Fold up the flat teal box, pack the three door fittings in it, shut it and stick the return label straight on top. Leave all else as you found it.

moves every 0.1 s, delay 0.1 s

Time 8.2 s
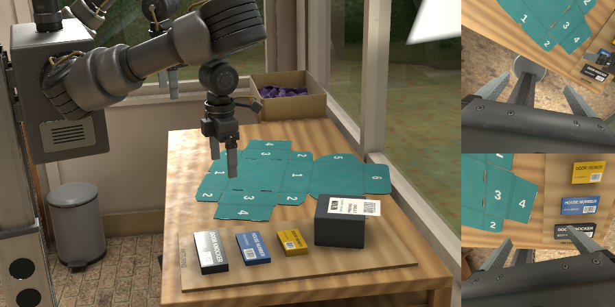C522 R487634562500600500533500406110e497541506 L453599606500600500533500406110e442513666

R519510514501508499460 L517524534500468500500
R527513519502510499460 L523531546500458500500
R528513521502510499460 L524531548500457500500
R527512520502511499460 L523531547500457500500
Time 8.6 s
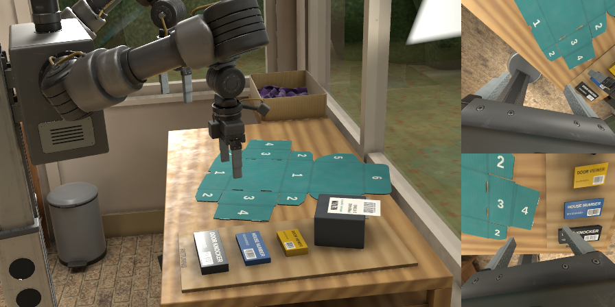C522 R494637567501600502523502403080e500545510 L460607618500600500568500426110e447521679

R525512519502511498460e507508516 L521531544500457500500
R525512518502510498460e507509516 L521530543500457500500
R526513518502510498460e506508515 L522531545500457500500
R527513519502511498470 L522531545500457500500
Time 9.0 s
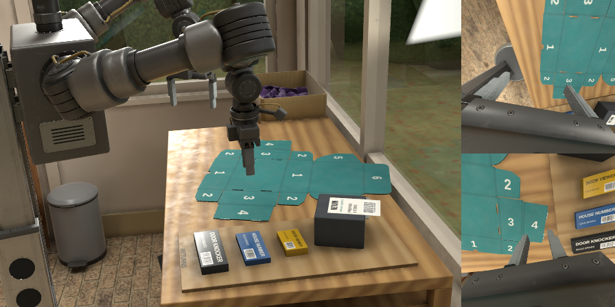C522 R504642574503600504510504401023e502549516 L468619636499600500597500476110e449533693

R527513519502511498500 L522531545500458501460
R526511519503510498500 L521530544499458501460
R526512518503510499500 L521531544498457502460e495528530
R526512518503510499500 L521531543498458502500
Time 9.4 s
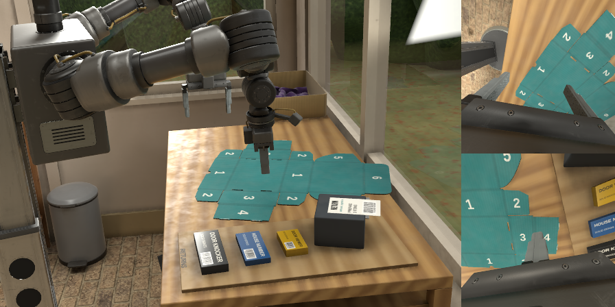C522 R515647581505600507495507400000e505553522 L477632653498600498594502533103e448544706

R525514518502510498500 L522530543498458502460
R523518516502509498500 L522531543498458502460
R520522514501508498500 L522531544498458502460
R513528509501505499500 L521534543498459503460
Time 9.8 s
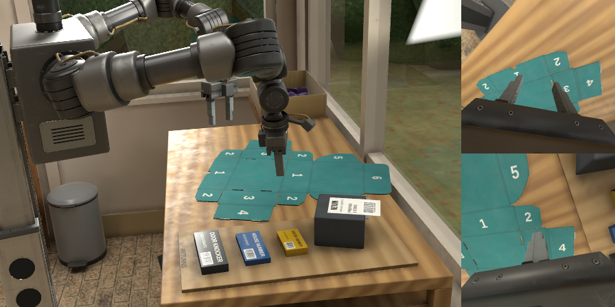C522 R523652587508599508484509402000e506557527 L485642668497600494567506574053e446553713

R506531505 L520539538498463502462
R502533501501501500500 L513552525499475501500
R501531500 L506560512500488500500
R500521499 L502544502500497500500
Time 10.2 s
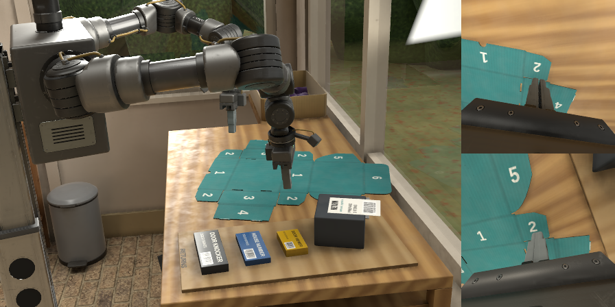C522 R527664590508599509479510403000e508566531 L492658682497599490524511597000e445566718

L501519499
hold
hold
hold
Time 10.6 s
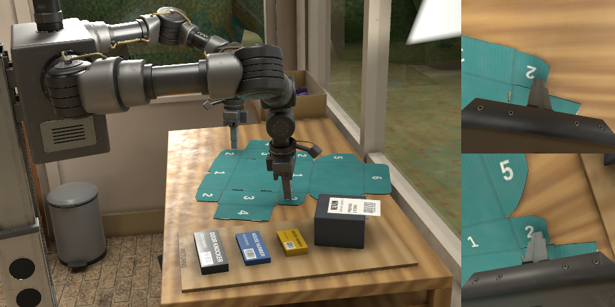C522 R527669590508599509479510403000e508570532 L493669683497599490521511597000e446574717

hold
hold
R499502500 L499502499
R498503500500499501500 L497503499
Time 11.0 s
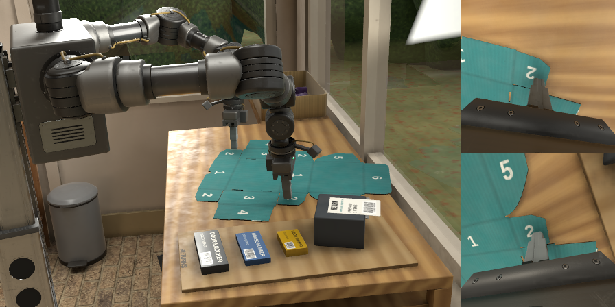C522 R527669590508599509479510403000e508570532 L493669683498599490521511597000e446574717

R498505500e500500503 L496505499500499500500
R499505500 L497505499
R500505500 L499506499
R499506500 L500505499
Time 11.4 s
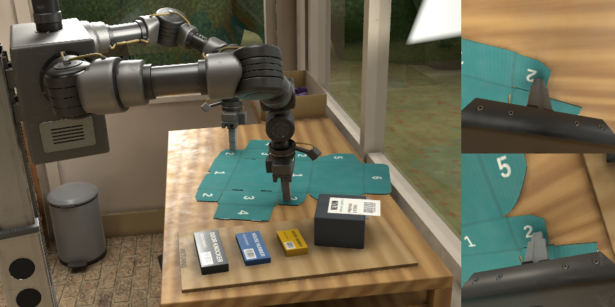C522 R526671590508599509480510403000e508570532 L491671683498599490520510597000e445575718

R499506500 L500505500
R500500500 L500500500
hold
R500500500
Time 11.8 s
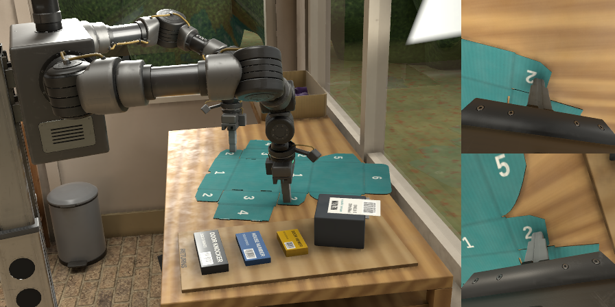C522 R526672590508599509480510403000e508571533 L491672683498599490520510597000e446576717

L500500500
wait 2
R500503500 L500503500
R500505500 L500506500
R500506500
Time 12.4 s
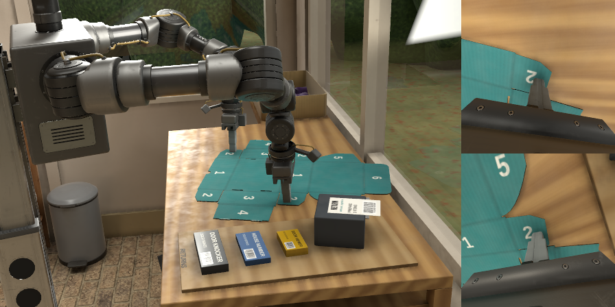C522 R526672590508599509480510403000e508571533 L491672683498599490520511597000e446576717

L499506500500500500500
R501506501500499501500 L497506499500499500500
R502505502500497501500 L493506498500497500500
R505505504500494500500 L485506495500494501500
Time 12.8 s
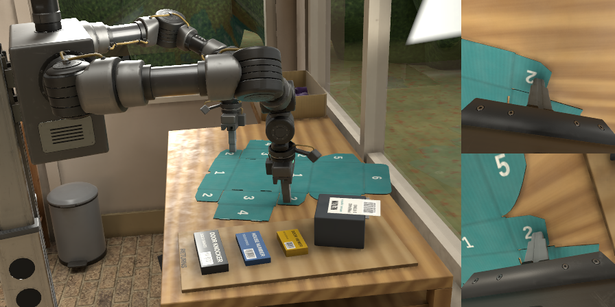C522 R526672590507599509480510402000e508571533 L491672683499600490520510598000e445576718

R508505506500491499500 L478506492499492501500
R511505509500489499500 L472507489499489502500
R513506511500487500500 L468507487499486502500
R514506514500485500500 L464507485499484502500
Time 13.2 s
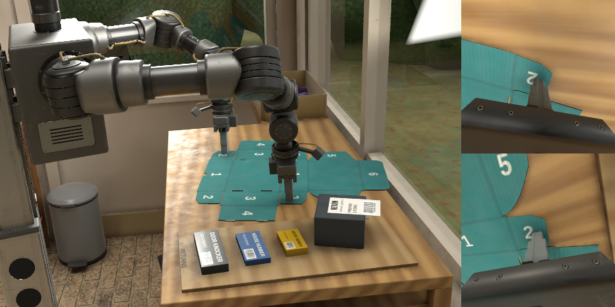C522 R528672592506599510492510401000e508571535 L483672680500600490508510599000e442577722

R515505516501483500500 L461507482499483501500
R514505519501483499500 L461507480499483501500
R512505520501483499500 L462507479499483501500
R510505520500483499500 L464507478499484502500e498507502
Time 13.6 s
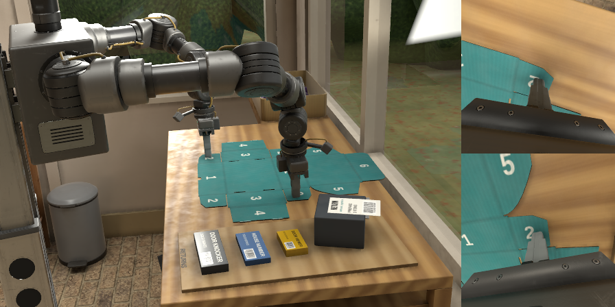C522 R534672598503599511517510402000e508571543 L468672672504599491483510598000e437581727

R509505520501484499500 L467507479499485502500
R507505518501487499500 L472507481499487502500
R505505515501489500500 L477507484499489501500
R504505512501492500500 L483507487499492501500
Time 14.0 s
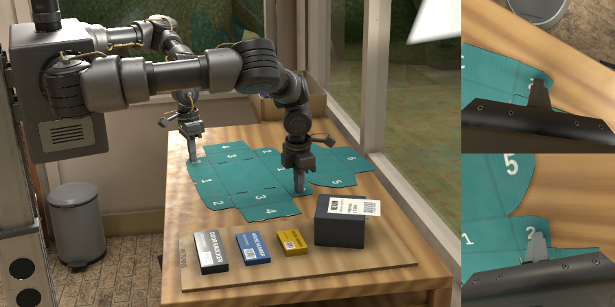C522 R536672603502599511533510406000e507571549 L459672666505599491467510594000e438581726

R503504509501495499500 L489506491499495501500
R502497506 L493499495
R499491504500501500540 L500492499
R490490507499515501540 L523488512499500501500
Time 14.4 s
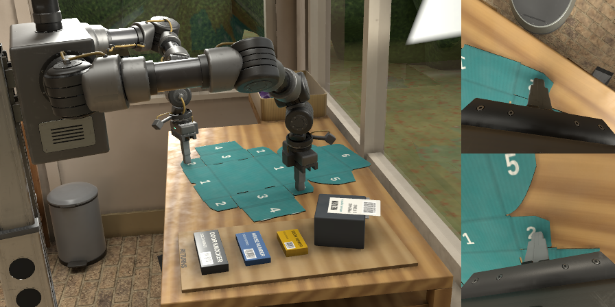C522 R537672606501599512538510408000e507571552 L455672663505599491462510592000e439582725

R478494512499529502540 L547488527
R470499516498538502540e499505507 L561491536500500501500
R469500516498540502540e497505511 L564495538501501501500
R470500516498540502540 L564499537503502501500
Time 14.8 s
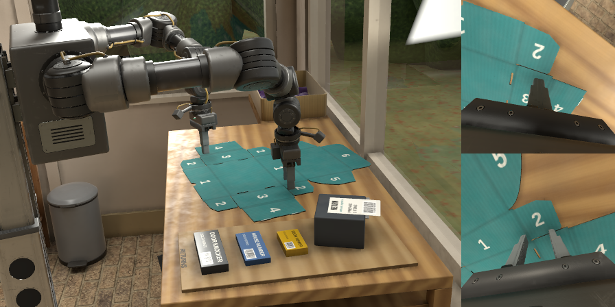C522 R527669612503600508494509401058e506571554 L476667675503600491462510592000e438577725

R470501515498541503540 L565503538505503501500e525493475
R469501515498541503538 L565507538507504502500e532497462
R469500515498541503500 L560509535507504502500e535498455
R469500516498540503500 L540506523505503501500e524498465
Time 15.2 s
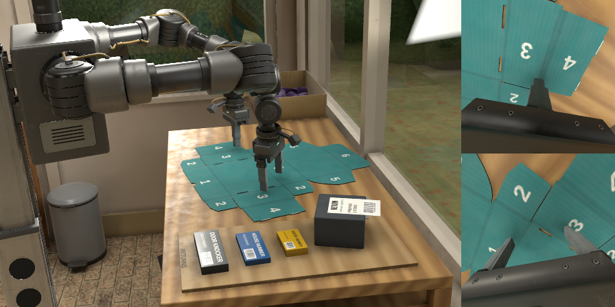C522 R515669618503600504443505418110e505575560 L501670689500600497466502594000e449576712

R469500516498540503500e495505521 L518502511
R468500516498540502500e493500522 L503500502
R469499516498538502500e492493523
R480500510499526502500e495494515
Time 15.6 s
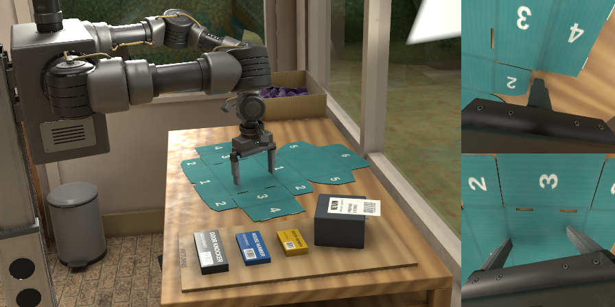C522 R503669624501600501409501458110e503576568 L505670692500600499467501594000e452575708

R492500504
hold
R501501499500500500500
hold
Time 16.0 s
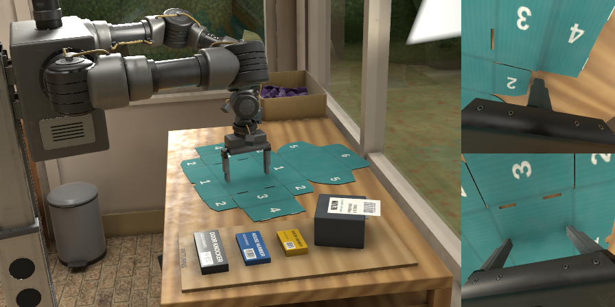C522 R501669625500600501406500467110e502575570 L505670692500600500467500594000e452575708

R500502501 L501503501
R501508503500501500500 L504509502501502500500
R501513503500502500500 L506511500
R502515501 L506507496
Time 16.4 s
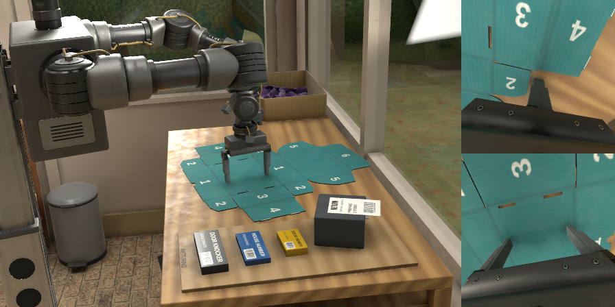C522 R501671626500600500405500468110e502575570 L506672692500600500468500595000e453576707

R501512500 L504502492
L503502491
L504500493
L504496494
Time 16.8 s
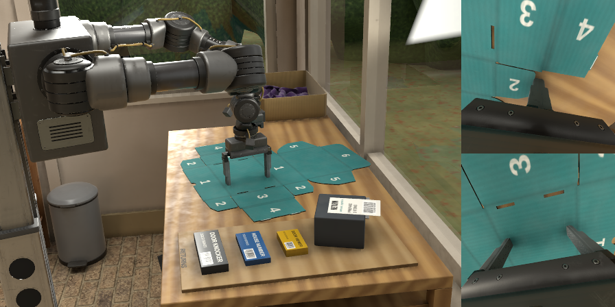C522 R501672626500600500405500469110e502577571 L507673690500600501468499595000e454577703

R500511500500500500500 L504491494
L504485493
L505482490
L506479487
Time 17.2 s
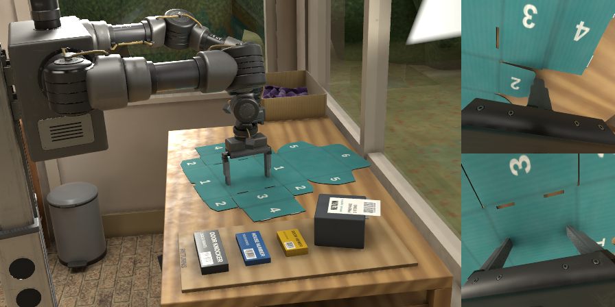C522 R501672626500600500405500469110e502577571 L507668690500600502468498595000e455574703

L508477480497501499500
L511478471
L514484463493501498500
L516494457487501496500
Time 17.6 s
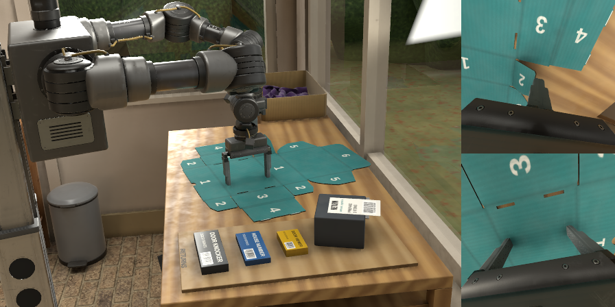C522 R501672626500600500405500469110e502577571 L510659681501600499469502595000e456569700

L515504460483500495500
L514509464482500494500
L513517467484500495500
L512524468488500496500
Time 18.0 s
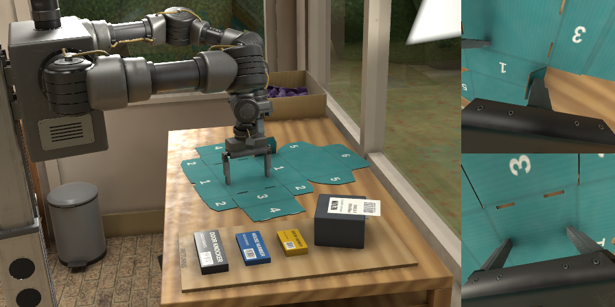C522 R501672626500600500405500469110e502577571 L515661668507598479470522593000e455573702

L511527474493500498500
L507526484
L504505494
L501469501502500501500
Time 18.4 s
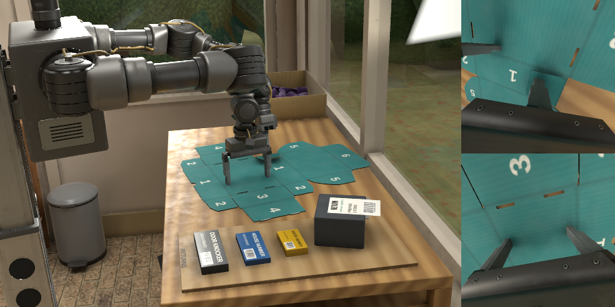C522 R501672626500600500405500469110e502577571 L517670659510595471471530591000e456582699

L492445511506500502500
L476446522510500503500
L458467532514500505500e483464529
L444487540516500506500e479468531
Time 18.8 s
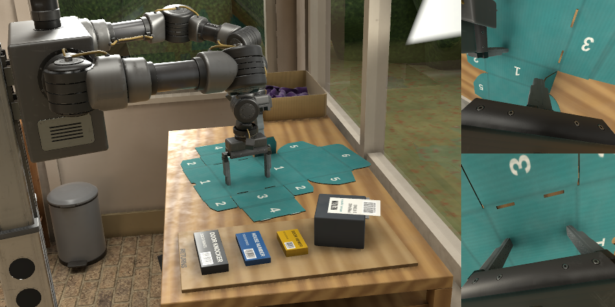C522 R501672626500600500405500469110e502577571 L509651665507598482470519593000e453567706

L435506539515500506500e478477530
L430518530512500505500e477491531
L429527518508500504500e478506530
L432534507e480518527
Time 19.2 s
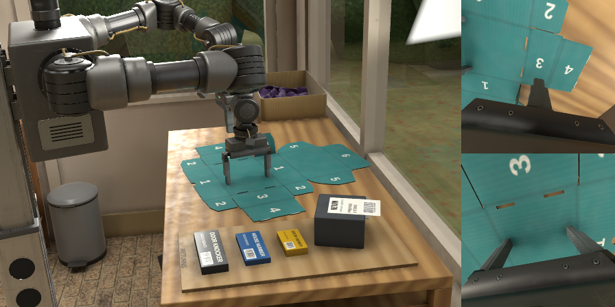C522 R501672626500600500405500469110e502577571 L483655677502600499469502595000e444563718

L433538501
L434539497
L447531497
L471518498
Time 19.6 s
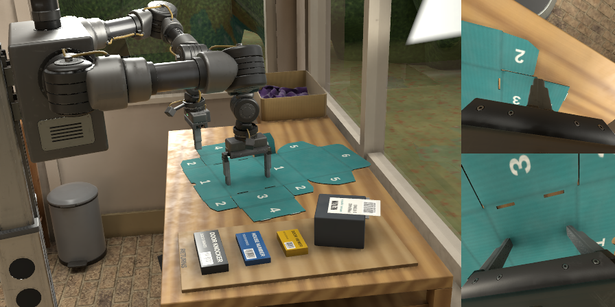C522 R501672626500600500405500469110e502577571 L458669676501600500469500595000e438573726

L493506500
hold
hold
hold
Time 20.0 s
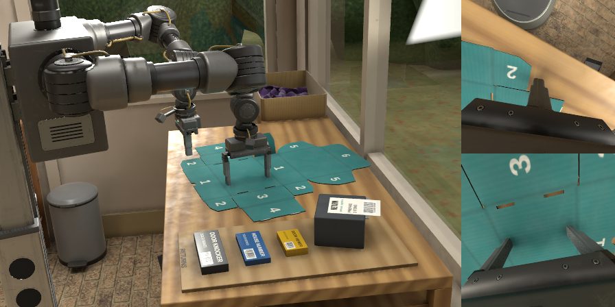C522 R501672626500600500405500469110e502577571 L456670676501600500469500595000e437574727

hold
L502501501
L503501501
hold
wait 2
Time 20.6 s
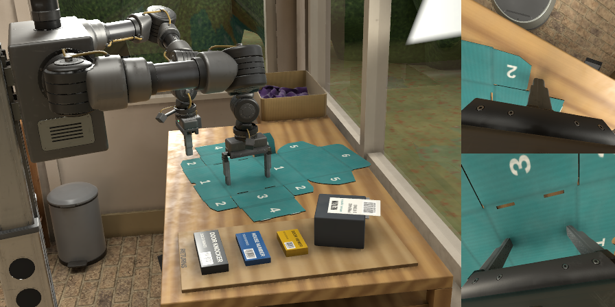C522 R501672626500600500405500469110e502577571 L456670676501600500469500595000e437574727

L502507500
L502513499
L503511497
L504505494
L505503492
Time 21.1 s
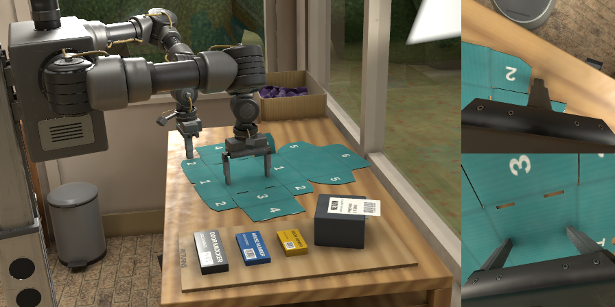C522 R501672626500600500405500469110e502577571 L457673676500600500469500595000e438576726

L505503490
L504499492
L504495494
L504489495
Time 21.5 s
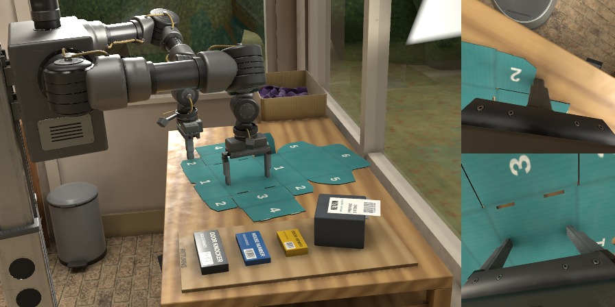C522 R501672626500600500405500469110e502577571 L457673674500600501469499595000e440576724

L504484493
L505480490499500500500e505481494
L507477486
L510477476498500499500
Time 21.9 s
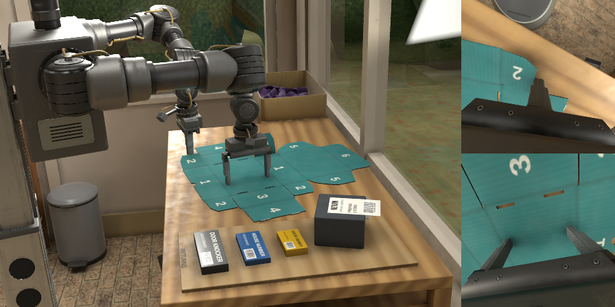C522 R501672626500600500405500469110e502577571 L458666672500600502469498595000e442569722

L513480467496500498500
L516489460490500497500
L517499456484500495500
L516508462482500495500
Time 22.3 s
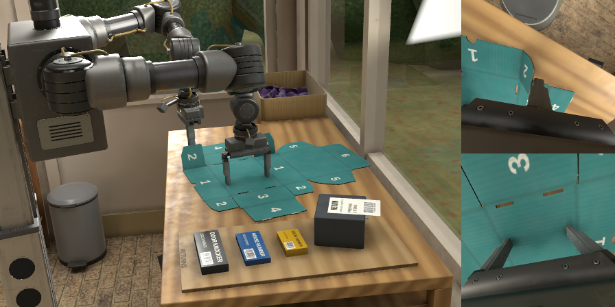C522 R501672626500600500405500469110e502577571 L461659663502600497469503595000e445566718

L513512465482500494500
L512520467486500495500
R501508499 L512525469490500497500
R501496499500500500500 L509528478
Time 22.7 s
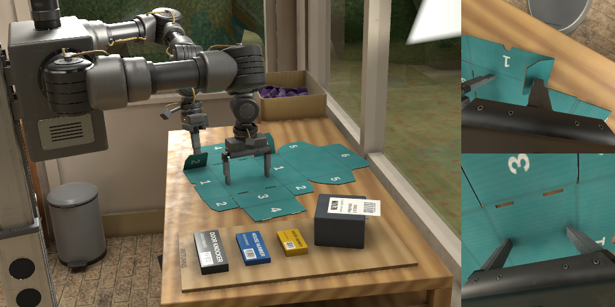C522 R501672626500600500405500469110e502577571 L466663649509597476470526592000e443576720

R504483497500497500460 L505520489498500499500
R514479491500484500460 L501488499501500500500e504487496
R523485483500470500460 L500455502503499501500e506458497
R530494477500461500500 L505441504504491503500e506448494
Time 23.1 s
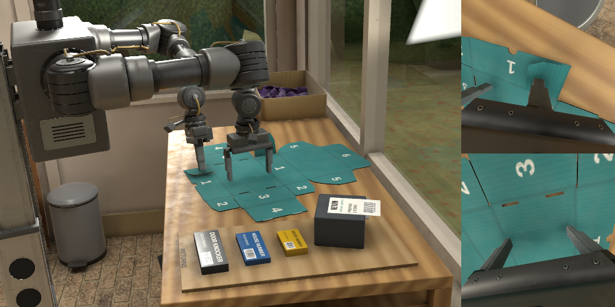C522 R504668625500600500408500462110e502573569 L468669643509595472470530591000e445582718

R533498475500459500460 L512450504505481505540e507454489
R534499475500458500460 L520469506505470508540
R534499477500458500460 L525486507505464509540
R533499477500458500460 L527496507504460510540
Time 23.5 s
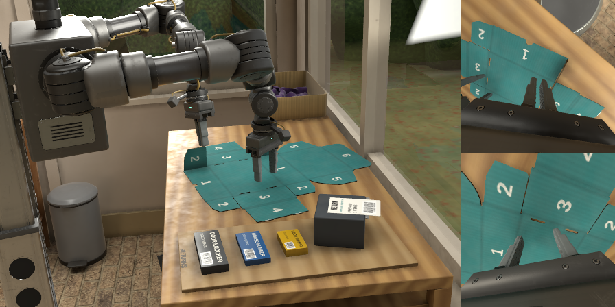C522 R517666614500600500446500416046e505567562 L473649645508598481444521580023e449564712

R534498477500458500462 L528498505504459509540
R533498476500458500500e502495488 L526506503504459508540e514494476
R533500475500459500500e503503486 L525515502505459507540e516498471
R530509470500465500500e505511483 L524529501505459506536e516512470
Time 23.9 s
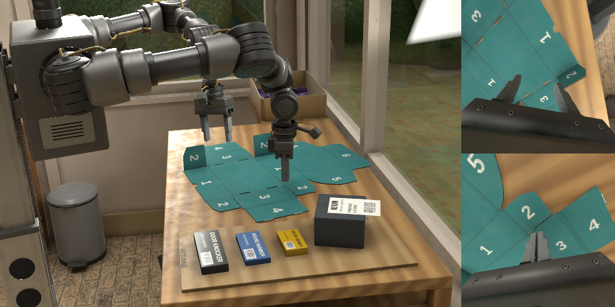C522 R529665607500600500492500400000e505564558 L482649647505599489411510545074e453563706

R528517467500472500500e506517480 L524539499505458505500
R517516477500483500500e504515486 L523545499505458504500
R507507490 L521542498505461503500
R500501499 L512528499503475501500
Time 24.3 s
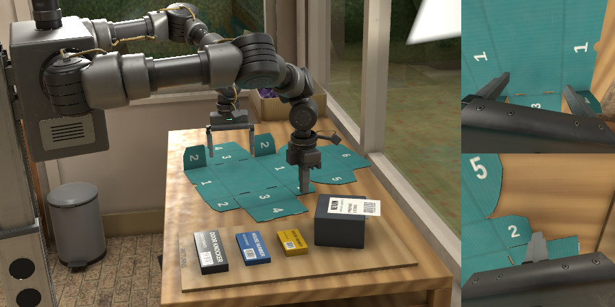C522 R539670595499600500531500405000e507570552 L493665646500600498401500484110e460574691

L504512500502489500500
hold
hold
hold
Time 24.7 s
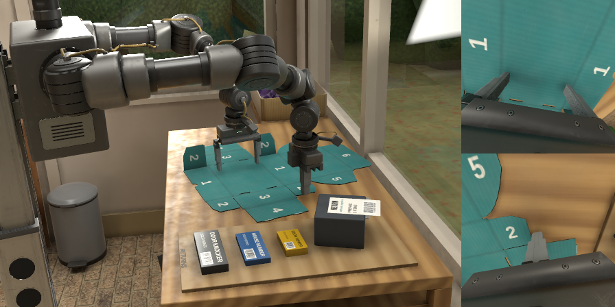C522 R539670595500600500531500405000e507570552 L495670646500600501405500469110e461576689

hold
hold
L498499499
hold
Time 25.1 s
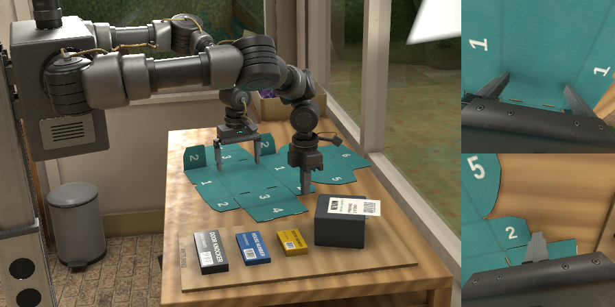C522 R539670595500600500531500405000e507570552 L495670646500600501405500469110e461576689

hold
hold
R503506500500499500500 L501506498499499500500
R505511500500498500500 L501511496499498500500
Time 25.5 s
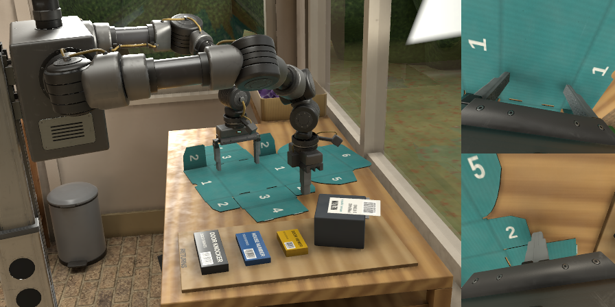C522 R539670595500600500531500405000e507570552 L495670646500600501405500469110e461576689

R503511503 L501515496500498500500
R499505506 L501513498
R497501509 L500511499
R498501509
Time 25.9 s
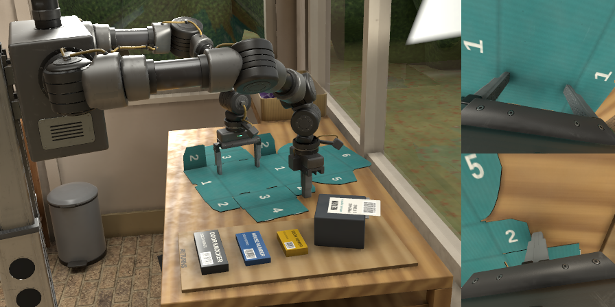C522 R539673597500600500533500406000e506572555 L495672645500600500406500467110e461579688

R500498507 L500511499
R500493507
R500488507
R499484508
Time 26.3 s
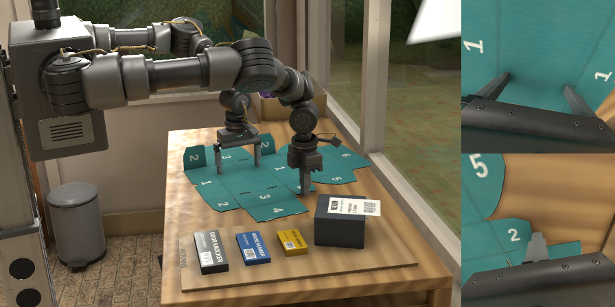C522 R539671598500600499533499405000e506571556 L495672645500600501406500467110e461579688

R497481511
R496477515
R493477524503499501500
R490481533504499501500
